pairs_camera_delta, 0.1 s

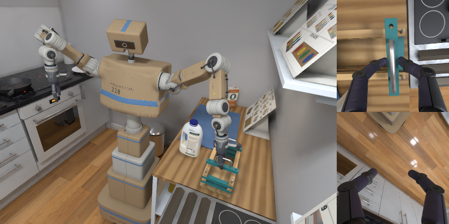R -617 -89 1080, -8 87 49, 30 49 -82, 62, tips 0 -40 146, 0 39 147. L 263 259 946, 13 90 41, -42 42 -80, 16, tips 0 16 146, 0 -16 146. Base. Camera 837, 7 -86 -50

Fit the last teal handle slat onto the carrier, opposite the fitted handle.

R: position x=+0 y=+0 z=+0 thumb thumb_x=+0 thumb_y=+0 thumb_z=+0 index index_x=+0 index_y=+0 index_z=+0 | L: position x=-8 y=+16 z=-9 rotation rx=+0.1 ry=+0.0 rz=+0.0 grip=-15 thumb thumb_x=+0 thumb_y=-15 thumb_z=-6 index index_x=+0 index_y=+22 index_z=-10 | base forward=+0 left=+0 turn_left=+0.0
